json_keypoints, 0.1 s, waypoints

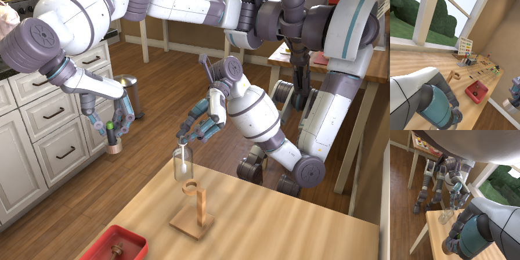R 826 -165 232, 0 0 -100, -82 58 0, 7, tips 22 43 153, 30 66 154, 5 74 154. L 656 -65 151, 74 -40 -55, -43 -90 8, 1, tips 22 -41 153, 25 -70 155, 9 -55 83. Base. Camera 1212 386 636, -67 -50 -54, -59 80 -1
{"right": {"points": [825.5, -164.3, 351.9, 836.9, -172.4, 231.9, 814.7, -156.8, 231.8], "thumb": [21.5, 42.8, 152.8], "index": [30.0, 66.2, 154.1], "middle": [5.1, 74.3, 154.4]}, "left": {"points": [567.5, -17.4, 216.5, 651.4, -74.5, 151.6, 660.2, -55.8, 149.9], "thumb": [22.0, -41.3, 153.4], "index": [24.5, -70.0, 155.4], "middle": [8.9, -54.8, 83.1]}, "base": [0.0, 0.0, 0.000]}

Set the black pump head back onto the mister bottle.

{"right": {"points": [817.6, -159.8, 352.3, 827.1, -166.0, 232.4, 810.0, -155.6, 232.2], "thumb": [20.8, 57.6, 147.9], "index": [29.1, 61.2, 152.1], "middle": [6.1, 64.4, 149.7]}, "left": {"points": [567.6, -17.2, 217.3, 651.6, -74.0, 152.4, 660.1, -56.0, 150.7], "thumb": [22.1, -40.7, 153.4], "index": [24.4, -70.8, 155.4], "middle": [8.9, -54.0, 82.0]}, "base": [0.1, 0.2, 0.000]}
